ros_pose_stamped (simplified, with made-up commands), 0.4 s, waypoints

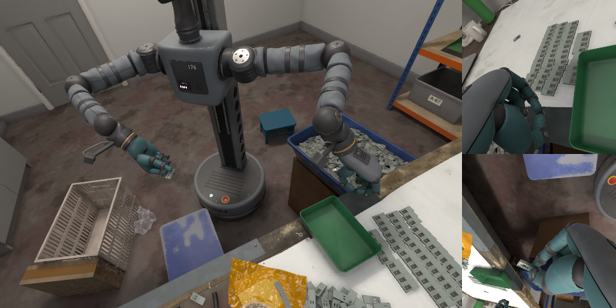R 430 72 122, 6 100 -6, -4 -5 -100, 0, tips 15 40 124, 16 54 126, 6 45 63, -10 43 56, -22 42 51. L 323 571 73, 4 5 -100, -19 -98 -6, 0, tips 18 -35 106, 19 -54 107, 7 -45 64, -10 -42 57, -22 -41 52. Camera 721 444 626, -59 -33 -74, -36 93 -12
right_pose: {position: {x: 0.4301, y: 0.0718, z: 0.1217}, orientation: {x: -0.726, y: 0.036, z: -0.010, w: 0.687}}
right_gripper: {position: 0.0000}
right_thumb: {thumb_x: 0.0152, thumb_y: 0.0400, thumb_z: 0.1241}
right_index: {index_x: 0.0163, index_y: 0.0538, index_z: 0.1257}
right_middle: {middle_x: 0.0062, middle_y: 0.0449, middle_z: 0.0632}
right_ring: {ring_x: -0.0102, ring_y: 0.0428, ring_z: 0.0559}
right_little: {little_x: -0.0221, little_y: 0.0422, little_z: 0.0507}
left_pose: {position: {x: 0.3229, y: 0.5713, z: 0.0732}, orientation: {x: -0.995, y: 0.096, z: -0.015, w: 0.027}}
left_gripper: {position: 0.0000}
left_thumb: {thumb_x: 0.0175, thumb_y: -0.0355, thumb_z: 0.1063}
left_index: {index_x: 0.0189, index_y: -0.0542, index_z: 0.1073}
left_middle: {middle_x: 0.0066, middle_y: -0.0445, middle_z: 0.0644}
left_ring: {ring_x: -0.0103, ring_y: -0.0417, ring_z: 0.0574}
left_little: {little_x: -0.0216, little_y: -0.0409, little_z: 0.0521}

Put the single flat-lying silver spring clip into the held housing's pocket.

right_pose: {position: {x: 0.4299, y: 0.0717, z: 0.1219}, orientation: {x: -0.726, y: 0.036, z: -0.010, w: 0.687}}
right_gripper: {position: 0.0003}
right_thumb: {thumb_x: 0.0163, thumb_y: 0.0518, thumb_z: 0.1201}
right_index: {index_x: 0.0185, index_y: 0.0414, index_z: 0.1213}
right_middle: {middle_x: 0.0062, middle_y: 0.0448, middle_z: 0.0630}
right_ring: {ring_x: -0.0106, ring_y: 0.0423, ring_z: 0.0558}
right_little: {little_x: -0.0217, little_y: 0.0422, little_z: 0.0505}
left_pose: {position: {x: 0.3648, y: 0.5228, z: 0.1046}, orientation: {x: -0.949, y: 0.279, z: -0.063, w: 0.132}}
left_thumb: {thumb_x: 0.0175, thumb_y: -0.0396, thumb_z: 0.1044}
left_index: {index_x: 0.0192, index_y: -0.0507, index_z: 0.1055}
left_ring: {ring_x: -0.0105, ring_y: -0.0419, ring_z: 0.0572}
left_little: {little_x: -0.0212, little_y: -0.0409, little_z: 0.0520}
